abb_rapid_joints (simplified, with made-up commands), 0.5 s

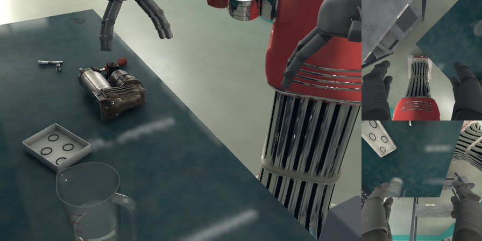R joints 65 110 -32 120 -57 88 65, 339 -444 301, 28 26 -92, -71 70 -1, 126, tips 18 -74 147, 18 74 147, -18 74 147, -18 -74 147. L joints 133 7 -100 72 -54 97 -26, 506 -24 353, 0 0 -100, 0 -100 0, 126, tips 18 74 147, 18 -74 147, -18 -74 147, -18 74 147. Torso joints 342. Camera 1117 -102 685, -77 -23 -59, -29 96 0
T_ROB_R: MoveAbsJ [65.4,109.9,-31.9,119.9,-56.9,87.7,64.9], v10, fine, tool0;
T_ROB_R: g_MoveTo 126.1;
T_ROB_R: Set_thumb [18.4,-73.8,146.7];
T_ROB_R: Set_index [18.4,73.6,146.7];
T_ROB_R: Set_middle [-18.4,73.6,146.7];
T_ROB_R: Set_ring [-18.4,-73.6,146.7];
T_ROB_L: MoveAbsJ [133.1,6.8,-100.0,71.6,-54.2,96.8,-26.3], v10, fine, tool0;
T_ROB_L: g_MoveTo 126.1;
T_ROB_L: Set_thumb [18.4,74.0,146.6];
T_ROB_L: Set_index [18.4,-74.0,146.6];
T_ROB_L: Set_middle [-18.4,-74.0,146.6];
T_ROB_L: Set_ring [-18.4,74.1,146.5];
Set_torso [342.1];

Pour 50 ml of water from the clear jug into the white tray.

T_ROB_R: MoveAbsJ [76.5,114.1,-47.5,118.0,-52.5,77.5,35.7], v150, fine, tool0;
